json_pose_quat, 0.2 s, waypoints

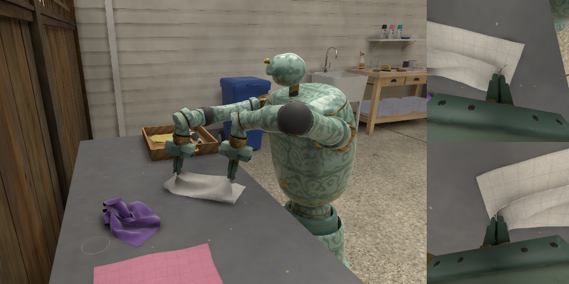R 629 -41 59, 17 1 -99, -73 67 -12, 2. L 452 91 72, 17 0 -98, -72 69 -13, 2. Base. Camera 850 1027 563, -31 -89 -33, -94 33 0
{"right": {"position": [0.629, -0.041, 0.059], "rotation": [0.080, -0.402, 0.911, -0.032], "gripper": 0.002}, "left": {"position": [0.452, 0.091, 0.072], "rotation": [0.081, -0.395, 0.915, -0.034], "gripper": 0.002}, "base": [0.000, 0.000, 0.000]}

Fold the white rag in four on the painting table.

{"right": {"position": [0.622, -0.048, 0.052], "rotation": [0.075, -0.402, 0.912, -0.030], "gripper": 0.003}, "left": {"position": [0.444, 0.083, 0.062], "rotation": [0.076, -0.395, 0.915, -0.033], "gripper": 0.003}}
